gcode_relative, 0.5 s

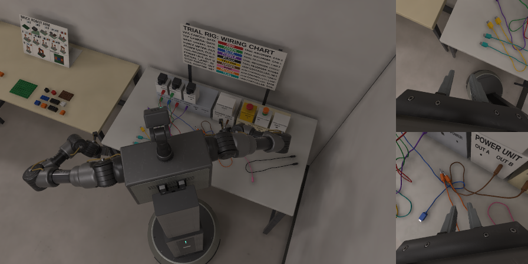R 368 -337 118, 45 10 -89, 20 -98 -1, 24. L 391 342 209, 34 -16 -93, -42 -91 0, 36. Base. Camera -502 -13 1874, 47 -11 -88, -24 -97 -1

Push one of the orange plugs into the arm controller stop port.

T1 G91 G1 X-0.4 Y-0.9 Z-0.2
T2 G91 G1 X0.3 Y-0.7 Z-0.2
M100 (base) 0.0 0.0 7.4
